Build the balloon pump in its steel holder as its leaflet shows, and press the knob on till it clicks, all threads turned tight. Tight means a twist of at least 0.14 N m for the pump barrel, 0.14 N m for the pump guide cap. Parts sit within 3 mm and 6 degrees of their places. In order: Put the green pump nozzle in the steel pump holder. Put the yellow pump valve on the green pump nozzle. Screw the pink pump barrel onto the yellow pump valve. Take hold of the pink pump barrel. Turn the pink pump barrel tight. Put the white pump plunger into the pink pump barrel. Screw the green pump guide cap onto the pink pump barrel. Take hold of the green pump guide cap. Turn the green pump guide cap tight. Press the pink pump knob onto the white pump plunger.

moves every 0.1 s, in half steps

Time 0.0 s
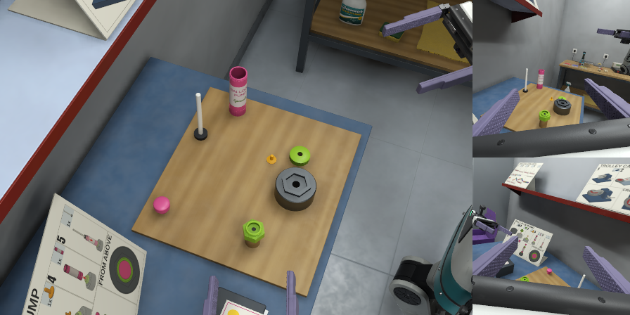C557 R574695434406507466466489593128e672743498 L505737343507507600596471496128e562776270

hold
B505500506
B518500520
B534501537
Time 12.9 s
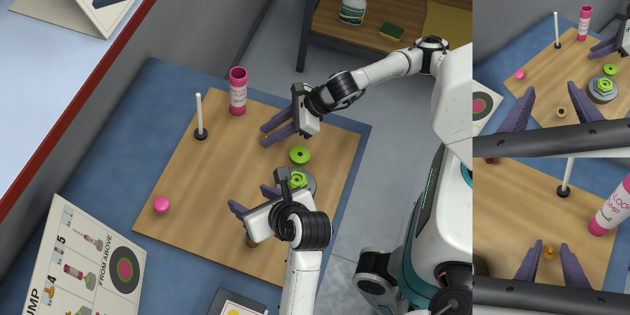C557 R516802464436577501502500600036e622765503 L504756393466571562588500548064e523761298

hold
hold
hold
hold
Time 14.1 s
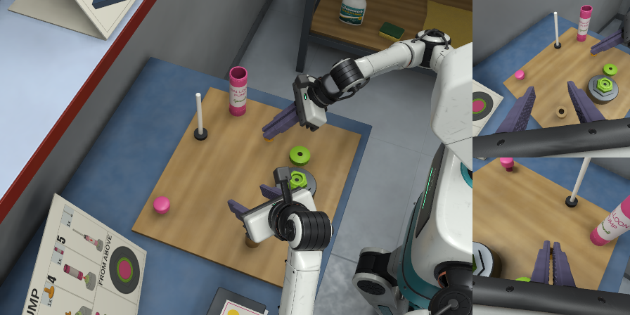C557 R518792459436577492488500599007e621762504 L504756393466571562588500548064e523761298

R529442433500466500500e489474508
R533456420500466500500e485480505
R536464415500466500500
R538464415500466500500
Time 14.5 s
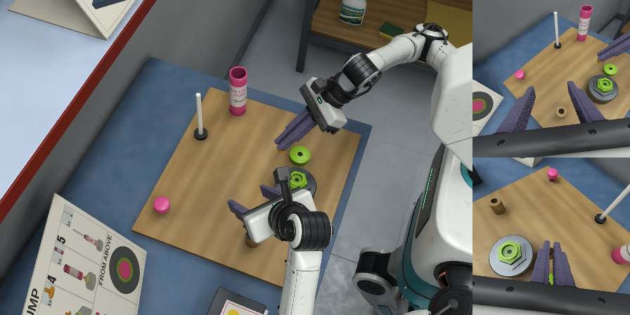C557 R525782442440577477463500593007e618757505 L504756393466571562588500548064e523761298

R537464417500466500500
R533470422500468498500
R526484436500474498500
R519502453498480500500
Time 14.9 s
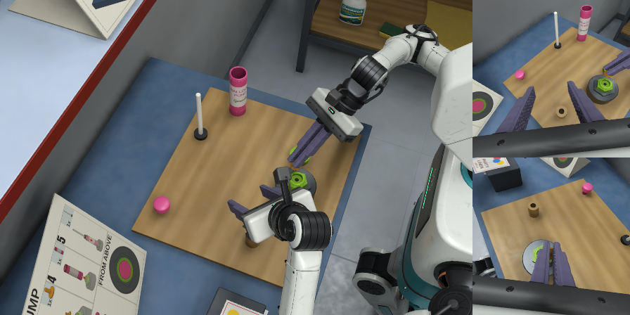C557 R532777426447577465444499583007e611757504 L504756393466571562588500548064e523761298

R513522473498484500500
R506532489500486500500
R502522498500492500500
R500508500
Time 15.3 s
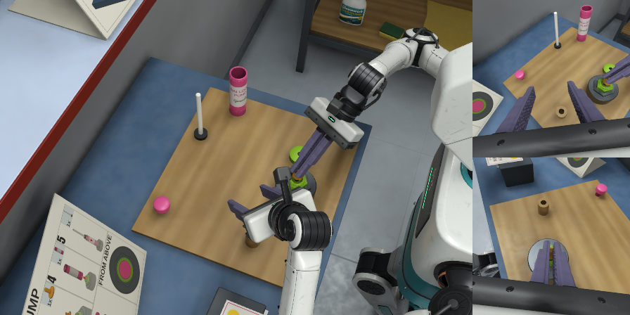C557 R533782424450577460437500578007e612759503 L504756393466571562588500548064e523761298

hold
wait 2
R500504500
R498506500
R498508500
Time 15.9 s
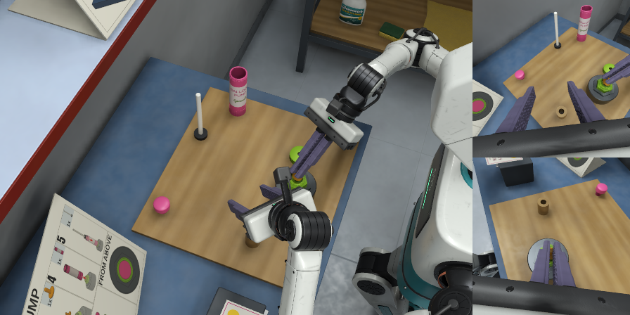C557 R533783424450577460438500578007e613759503 L504756393466571562588500548064e523761298

R500508500
R502510500
R502510500
R500508500
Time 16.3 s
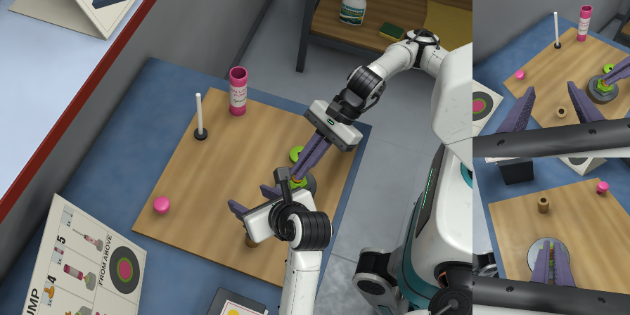C557 R533785424450577460438500578007e613760503 L504756393466571562588500548064e523761298

R500508500
R500508500
R500508500
hold
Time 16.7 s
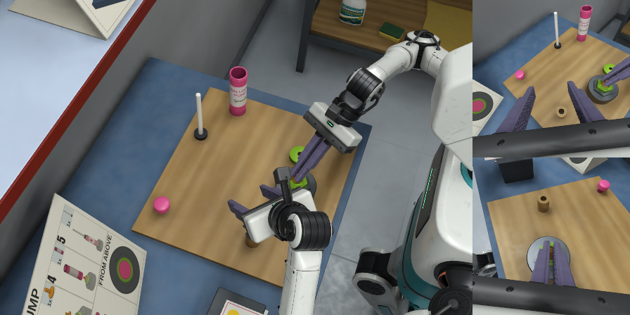C557 R533786424450577460438500578007e614761503 L504756393466571562588500548064e523761298

hold
R500502500500500498521
hold
R500502500500500500500
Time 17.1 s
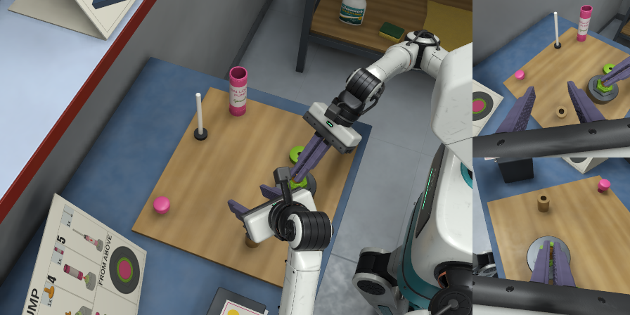C557 R533786424450577460438500578007e614761503 L504756393466571562588500548064e523761298

hold
hold
hold
hold
hold
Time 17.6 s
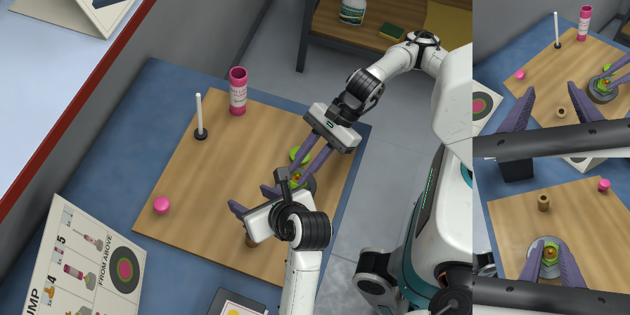C557 R533787424450577460438500578028e614761503 L504756393466571562588500548064e523761298

R505478505503496495500
R511458512507490493500
R505450525510488490500
R494452540510486488500
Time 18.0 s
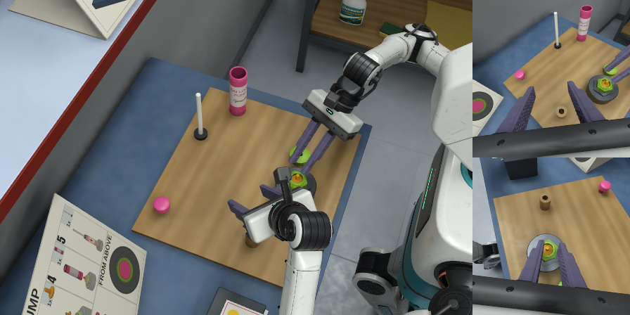C557 R534778428458582461432500574028e610756504 L504756393466571562588500548064e523761298

R475460558512482487500
R462470573516480487540
R455474580517480484500
R451476581518482486500
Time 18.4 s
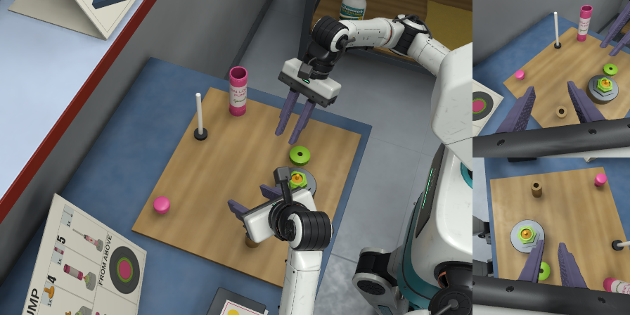C557 R526771444473590465422501562028e601748503 L504756393466571562588500548064e523761298

R451476583518482488500
R451476583520480488500e453446481
R451476583520480488500e457430480
R450476585520482490500e458420476 Le500500498
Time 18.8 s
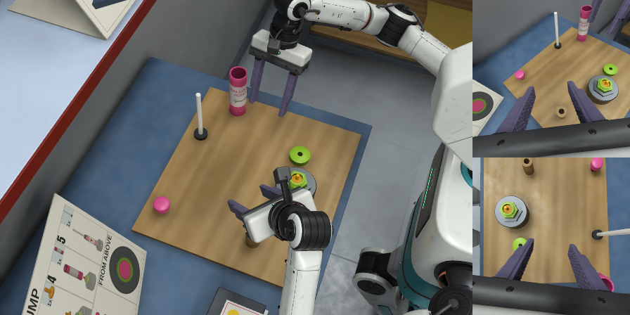C557 R515766463487596474413502550068e591736498 L504756393466571562588500548064e524761298

R448476588523482491500e459414467
R446474588523482493500
R449476582522484496500
R456484574522484496500
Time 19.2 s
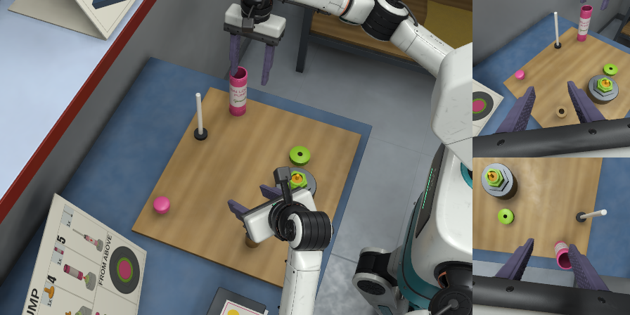C557 R505760481496599486407501537068e580720488 L504756393466571562588500548064e523761298

R464500564520486496500
R469522551518488496500
R479538537516490499500
R490544520514490499500
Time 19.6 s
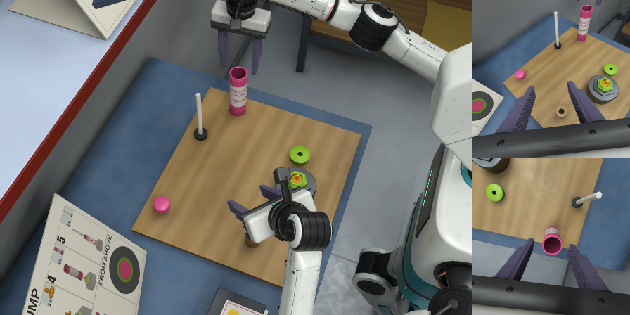C557 R500765490500600497404500528068e571716477 L504756393466571562588500548064e523761298

R496534511510494498500
hold
hold
hold
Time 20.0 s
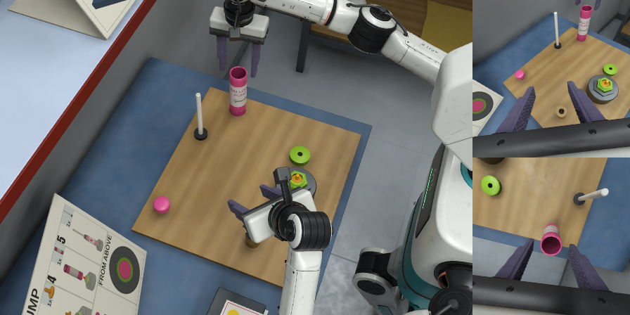C557 R500768491500600500404501526068e571718477 L504756393466571562588500548064e523761298

hold
hold
R500516500
R500530500
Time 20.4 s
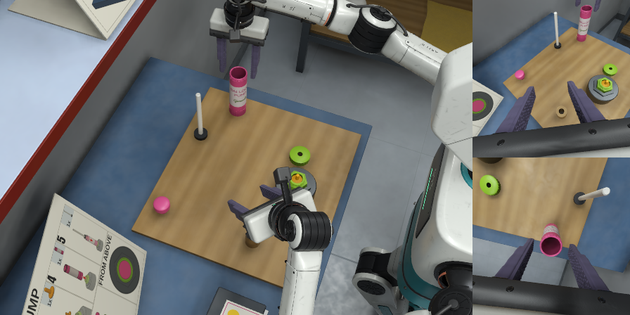C557 R500770491500600500404500527068e571719478 L504756393466571562588500548064e523761298

R500540500
R500542500
R500536502
R500528500
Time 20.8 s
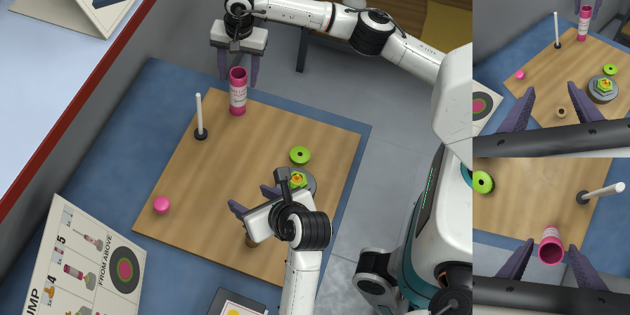C557 R500779491500600500404500527068e572724480 L504756393466571562588500548064e523761298

R500514500
R500504500
hold
R500500500500500500471
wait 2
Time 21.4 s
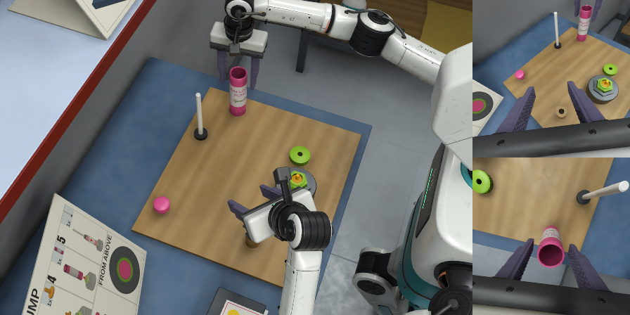C557 R500780491500600500404500527068e573725481 L504756393466571562588500548064e523761298

hold
hold
hold
hold
R500500500500500502492
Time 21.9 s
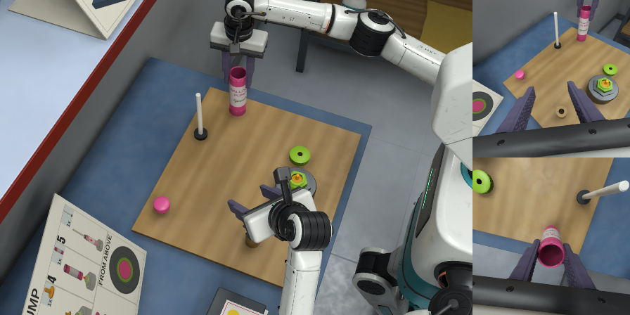C557 R500780491500600500404500527044e573725481 L504756393466571562588500548064e523761298

hold
R500500500500500500500
hold
hold
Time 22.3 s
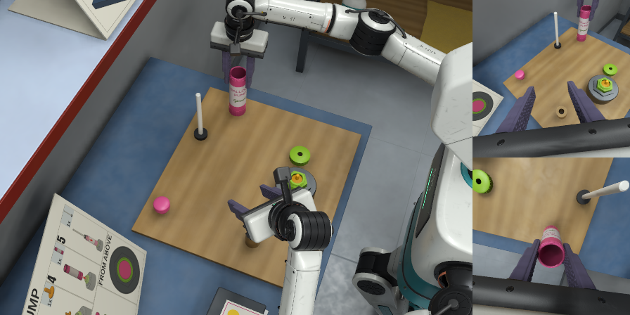C557 R500780491500600500404500527044e573725481 L504756393466571562588500548064e523761298

R502480498500492500500
R503456493500482500500
R512436477500474500500
R523432461500468500500
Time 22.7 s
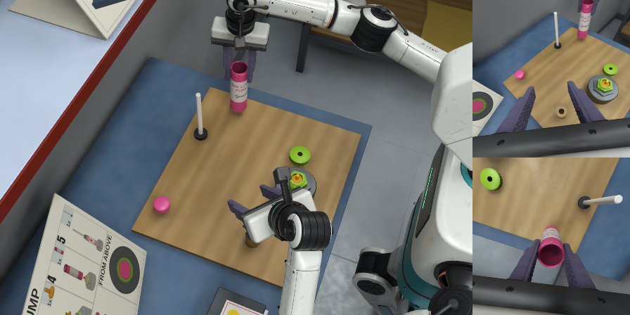C557 R501771489500600500401500515044e574721482 L504756393466571562588500548064e523761298

R531444443500466500500
R539460429500464498500e525480524
R544470422498464498500e531466524
R545476420498464498500e530460518
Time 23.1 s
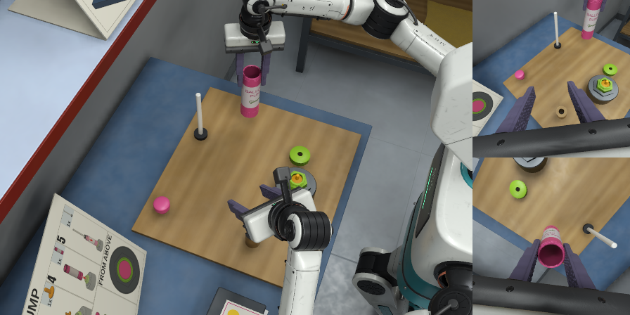C557 R508761474499600501401499487044e580716487 L504756393466571562588500548064e523761298

R545478420498464498500e522460510
R545478420498466498500e515464503
R545478420498466498500e508474498
R545476420500464498500e504470491
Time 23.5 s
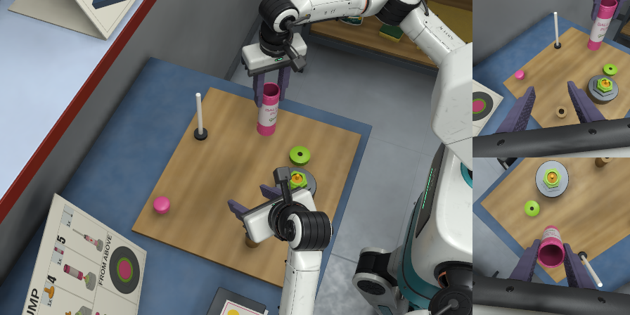C557 R518757456499600501408499461044e584708488 L504756393466571562588500548064e523761298

R543476418500464498500e504466487
R543476418498464498500e499472484
R545476420498464498500
R544478424500466498500
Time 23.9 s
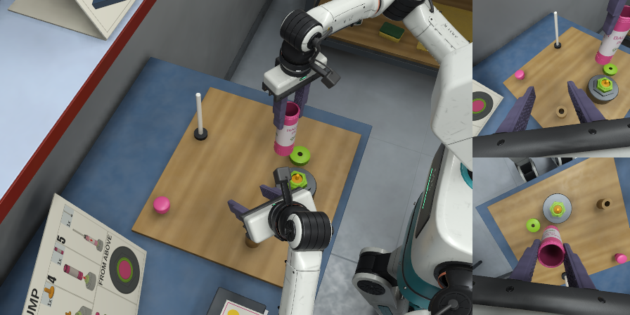C557 R528751438500600500422500437044e584702485 L504756393466571562588500548064e523761298

R536486434500472498500
R528500445498476500500
R518522466498478500500
R511540484500480498500
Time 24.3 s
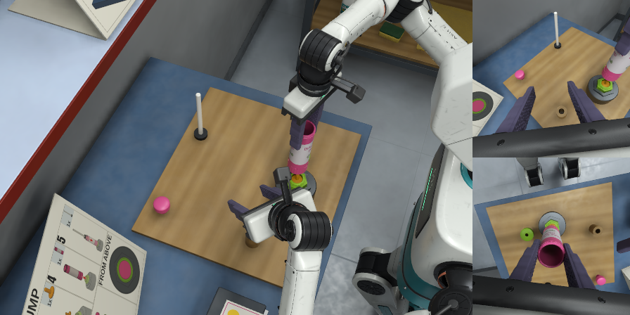C557 R534751426499600500436500423044e581701482 L504756393466571562588500548064e523761298

R503546493500482498500
R500540498500484500500
R500522500
R500506500
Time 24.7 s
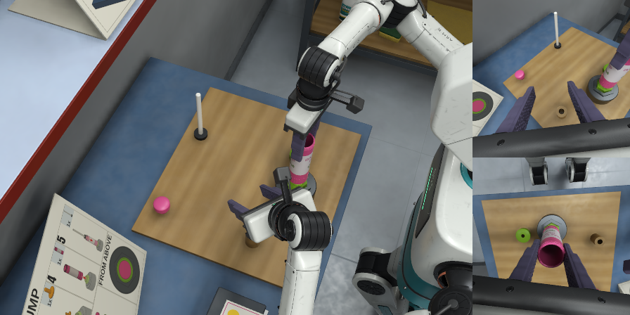C557 R535760425500600500445500417044e580706483 L504756393466571562588500548064e523761298

hold
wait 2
R498502500
R498504500
R498506500
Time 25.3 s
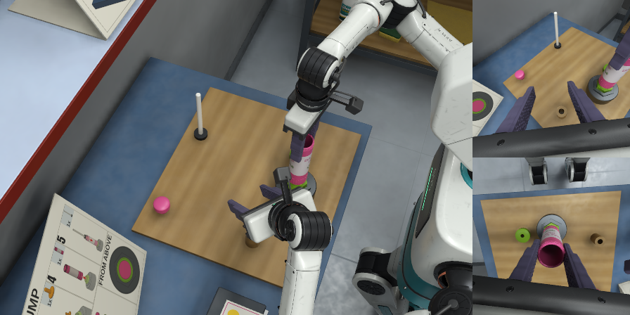C557 R534760425500600500445500417044e580706483 L504756393466571562588500548064e523761298

R500508500
R500508500
R500506500
hold
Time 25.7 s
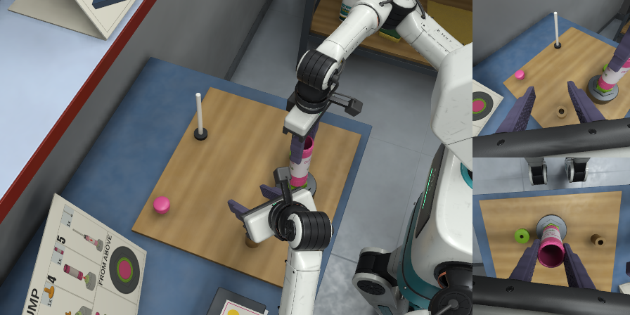C557 R534762425500600500445500417044e580707484 L504756393466571562588500548064e523761298

hold
R500502502500522500500
R500502502500548500500
R500502502500572500500e508482500
